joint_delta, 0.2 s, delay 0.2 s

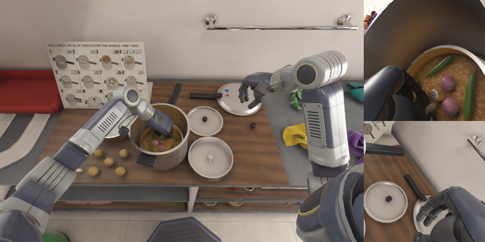R joints 62 44 -48 114 48 -99 0, 458 -284 254, 0 0 -100, 97 26 0, 15, tips 15 31 125, 24 62 125, 6 62 126, -10 41 66, -21 39 60. L joints 18 48 -63 66 73 -80 -85, 486 10 64, 16 0 -99, 44 89 7, 9, tips 15 -29 124, 15 -64 125, 6 -43 74, -10 -40 66, -21 -39 60. Torso joints 642. Base. Head -9 54. Camera 106 -12 693, 57 -9 -82, -15 -99 0

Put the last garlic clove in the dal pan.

R500500500500500500500499t500500500i500500500m500499500r500500499l499500500 L514540530573515432581503t500504500i500496500m500500500r500500500l500500500 B500500500 E501500
